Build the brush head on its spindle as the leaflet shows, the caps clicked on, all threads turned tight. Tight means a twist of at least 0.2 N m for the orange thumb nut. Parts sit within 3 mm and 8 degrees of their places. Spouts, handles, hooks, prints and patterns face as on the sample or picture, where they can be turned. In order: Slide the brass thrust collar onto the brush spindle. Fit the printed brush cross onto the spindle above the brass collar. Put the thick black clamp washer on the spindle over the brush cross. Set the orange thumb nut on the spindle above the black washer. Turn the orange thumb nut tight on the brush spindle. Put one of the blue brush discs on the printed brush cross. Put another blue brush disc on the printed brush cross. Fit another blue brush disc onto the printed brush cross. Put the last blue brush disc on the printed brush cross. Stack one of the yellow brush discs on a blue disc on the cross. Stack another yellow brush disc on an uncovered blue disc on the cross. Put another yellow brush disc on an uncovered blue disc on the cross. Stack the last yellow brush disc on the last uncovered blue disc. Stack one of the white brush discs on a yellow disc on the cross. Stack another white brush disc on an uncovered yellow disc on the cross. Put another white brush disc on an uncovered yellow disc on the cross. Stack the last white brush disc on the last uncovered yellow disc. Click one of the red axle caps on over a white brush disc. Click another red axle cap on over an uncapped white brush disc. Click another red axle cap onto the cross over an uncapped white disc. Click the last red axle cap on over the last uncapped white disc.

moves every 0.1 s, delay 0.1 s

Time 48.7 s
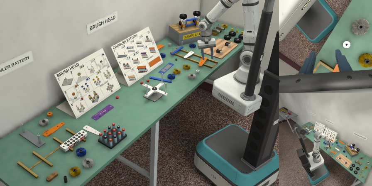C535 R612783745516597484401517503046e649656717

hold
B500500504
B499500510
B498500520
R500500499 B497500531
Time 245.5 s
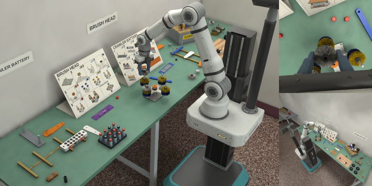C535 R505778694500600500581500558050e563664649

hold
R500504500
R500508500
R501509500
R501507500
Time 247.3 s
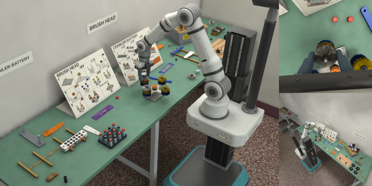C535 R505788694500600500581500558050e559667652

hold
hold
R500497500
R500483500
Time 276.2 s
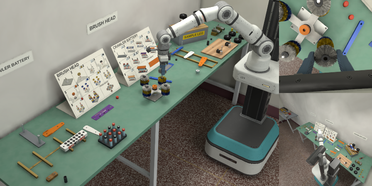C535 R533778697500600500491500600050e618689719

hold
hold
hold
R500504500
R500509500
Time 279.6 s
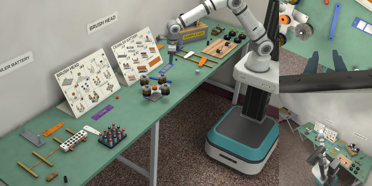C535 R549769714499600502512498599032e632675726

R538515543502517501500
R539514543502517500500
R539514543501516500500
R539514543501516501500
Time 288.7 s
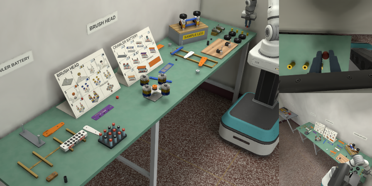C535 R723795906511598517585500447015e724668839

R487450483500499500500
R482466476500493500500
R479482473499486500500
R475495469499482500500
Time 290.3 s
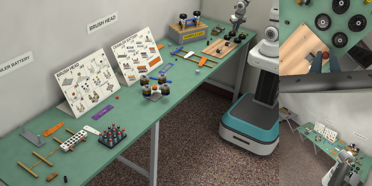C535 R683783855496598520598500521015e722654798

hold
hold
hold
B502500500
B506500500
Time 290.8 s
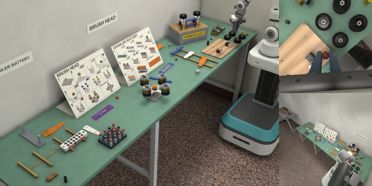C535 R682783855495598519598500522015e721654798

B513500500
B521500500
B528500499
B534500499
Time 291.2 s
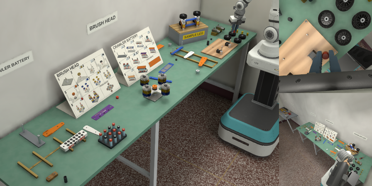C535 R679783851495598519598500522015e718654794

B541500499
B547500499
B552500498
B556500498
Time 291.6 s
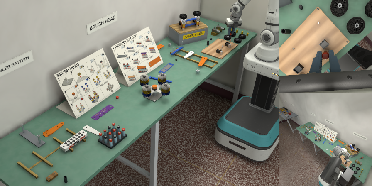C535 R669783838495598519598500522015e708654781

B559500498
B562500497
B564499497
B565499497
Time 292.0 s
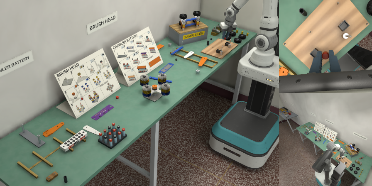C535 R654783820495598519598500522015e693654763

B564499497
B563499497
B561499497
B559499498
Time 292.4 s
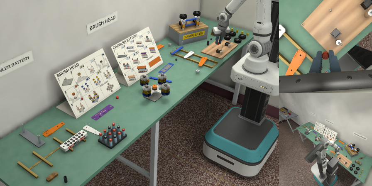C535 R638783800496598519598500521015e677654742

B556499498
B551499498
B546499499
B540499500
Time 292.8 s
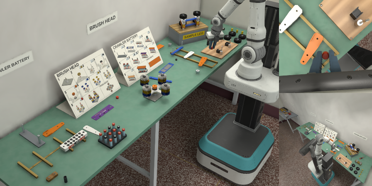C535 R624783782496598519598500521015e662654725

B534499500
B527499501
B520499501
B512499502
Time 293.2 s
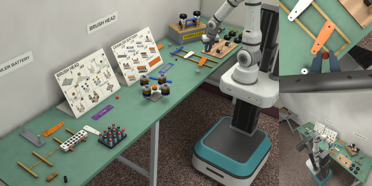C535 R615783771496598519598500520015e653654714

hold
hold
R500498500 B500500500
R497486496
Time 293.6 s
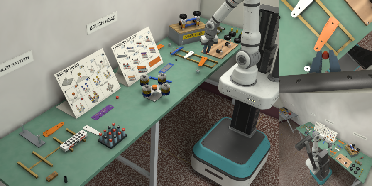C535 R613783769496598519598500520015e651654711

R493475491500499500500
R490477486500495500500
R486487481500491500500
R478495472500486500500
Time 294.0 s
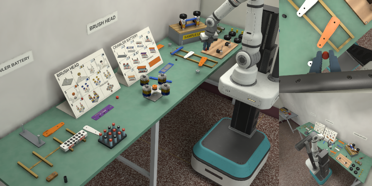C535 R611776766495598519597500523015e656653705

R471498462500483500500
R467500456499481500500
R465501454499481500500
R465500454499481501500
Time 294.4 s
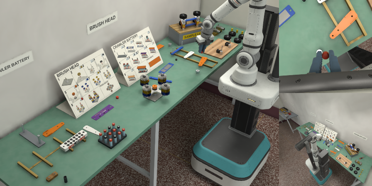C535 R600775752492598519590499544015e658653701

R465500454499481501500
R466500454499480500500
R466501454499480500500
R465500454499481501500
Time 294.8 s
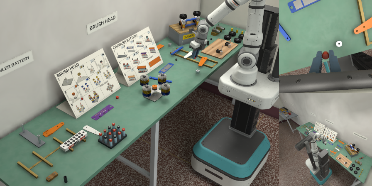C535 R586774734487598515575499566015e656653701

R465500454499481501500
R465500454499481500500
R465500454500481500500
R465500454500481500500
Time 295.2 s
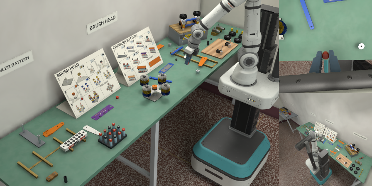C535 R572774716484598511554500584015e648654701

R465501454499480501500
R465501454499480501500
R466500455499481500500
R466500454499481500500
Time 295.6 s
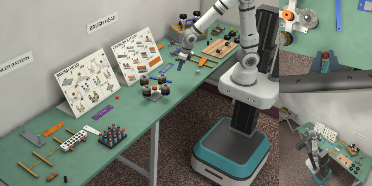C535 R558774697481598506530500595015e638656698

R465500454499481500500
R466500455500481501500
R469501458500481501500
R477506469499487500500
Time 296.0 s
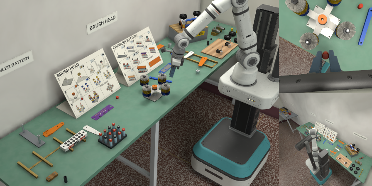C535 R544774679480598501504500600015e626659693

R486510482499493500500
R495508494
hold
R500500500
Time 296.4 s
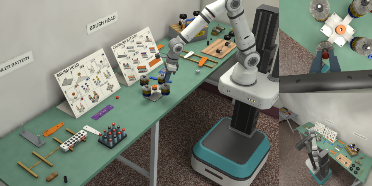C535 R537777670480598498491500600015e619663689

hold
hold
R500504500
R499508499
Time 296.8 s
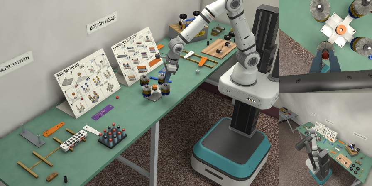C535 R537777670480598498491500600015e619663689

R499509499
R499507499
hold
R500501500
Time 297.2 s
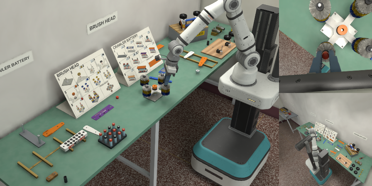C535 R537780670480598498491500600015e617664688

hold
hold
R500503500
R500505500
R500508500
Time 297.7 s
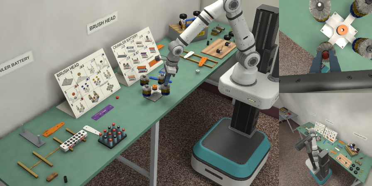C535 R537781670480598498491500600015e616664688

R500509500
R500511500
R500514500
R500516500
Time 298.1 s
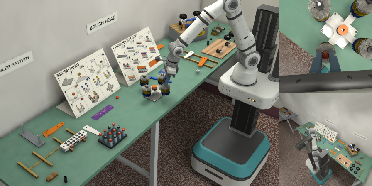C535 R537781670479598498491500600015e616664688

R500517500
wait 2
R500513500
R500510500
R500506500
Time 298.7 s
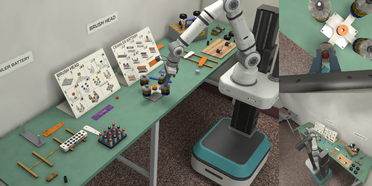C535 R537781670479598498491500600015e616664688

R500502500
R500500500
R500498500
hold
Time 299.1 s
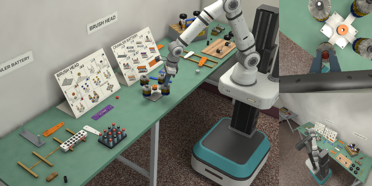C535 R537781670480598498491500600015e616664688

hold
R500498500500500500512
hold
R500498500
hold
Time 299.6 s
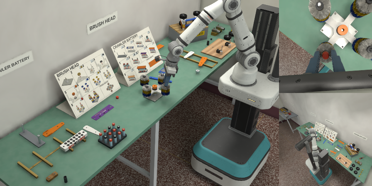C535 R537781670480598498491500600027e616664688

R500498500
R499485501
R498472504
R493464514
R487467526500499499505
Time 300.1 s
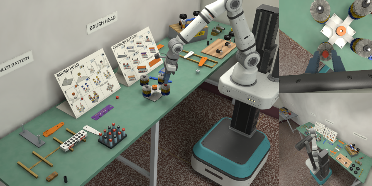C535 R536775670480598498491500600027e619663689

R481480538501497496500
R478495544502496493500
R477507547502496493500
R477510547501496494500
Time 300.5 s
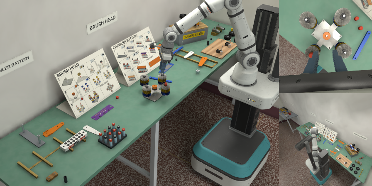C535 R530766684485599498487500599032e618663694

R477511547501496495500
R477511547501496495500
R478516546502496494500
R479520543502496493500
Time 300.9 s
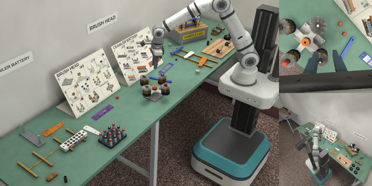C535 R520771703493600498481500598032e606669701

R482530536501497495500
R486538527
R492543517
R496543508
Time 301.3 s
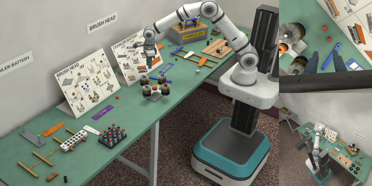C535 R513782718501600499477501597032e593680708

R499539503
R500530501
R500517500
hold
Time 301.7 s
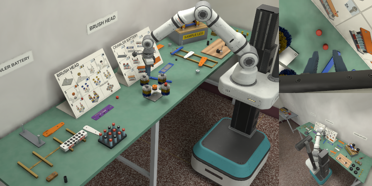C535 R512797721500600499477501597032e587686710

hold
hold
R500509500
R500517500
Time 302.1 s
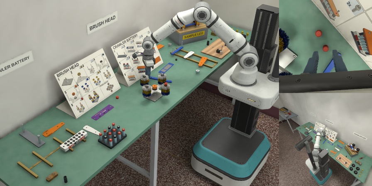C535 R512799720500600500477500597032e586687710

R500520500
R500517500
R501514500
R500512500
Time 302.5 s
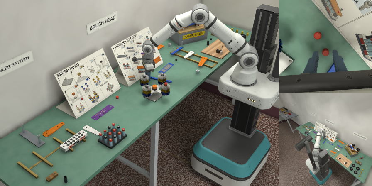C535 R512806720500600500477500597032e583690711

R500508500
hold
hold
R500499500500500500467
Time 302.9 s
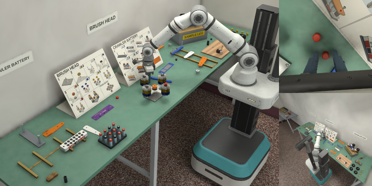C535 R512810720500600500477500597032e582692711

hold
hold
hold
hold
hold
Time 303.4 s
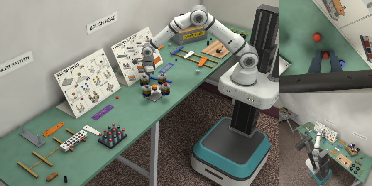C535 R512809720500600500477500597016e582692711

hold
hold
R500483500
R500465500
R500449500
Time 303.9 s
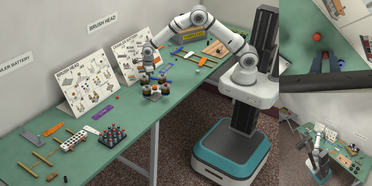C535 R512808720500600500477500597015e583691711

R501445499
R506443494500501500500
R513447486500502500500
R524460475500507500500
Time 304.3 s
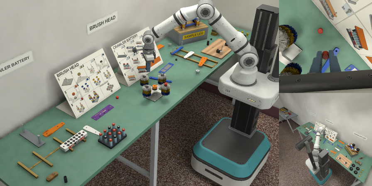C535 R513786720500600500478500598015e592681709

R533476465500513499500
R539489459500515499500
R538497459500514500500
R529506469500510500500
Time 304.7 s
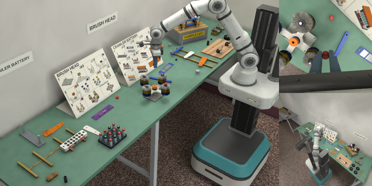C535 R525774707500600500493500600015e605670702

R518511481499507500500
R508510492
hold
R500500500
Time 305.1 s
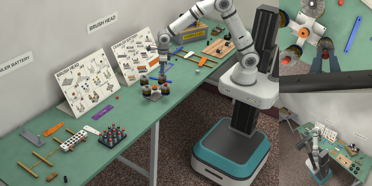C535 R533778697500600500504500600015e610667699

hold
hold
hold
R500504500
R500508500
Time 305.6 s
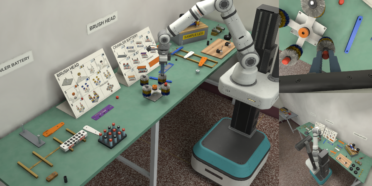C535 R533778697500600499504501600015e610667699

R500509500
R500507501
hold
hold
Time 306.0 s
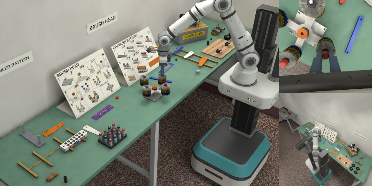C535 R533780698499600500503500600015e608668699

hold
hold
R500503500
R500506500
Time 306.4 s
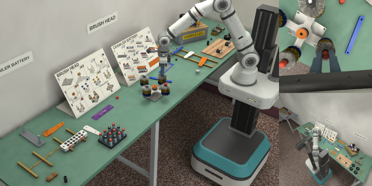C535 R533781698500600499503501600015e608668699

R500508500
R499509500
R499511500
R499514500
